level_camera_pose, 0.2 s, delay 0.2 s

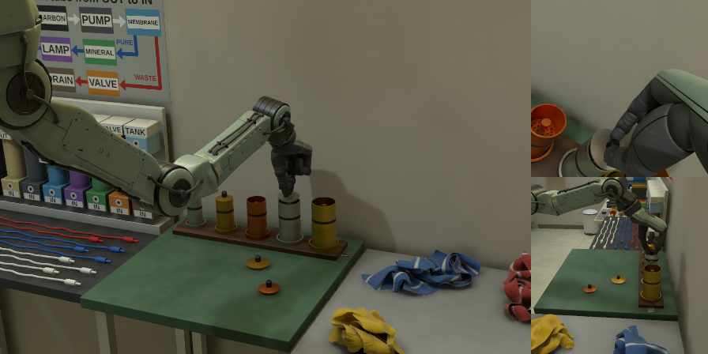R 32 737 1850, 2 100 3, 42 -4 91, 1, tips 20 41 148, 22 68 150, 8 54 76, -13 52 67. Base. Camera 895, -1 36 93, 100 4 0
R508684712502600503542496591001t500500500i500500500m500500500r500500500 B500500500

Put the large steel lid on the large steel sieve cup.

R508686712502600503542496591000t502512496i502489496m500499500r500499500
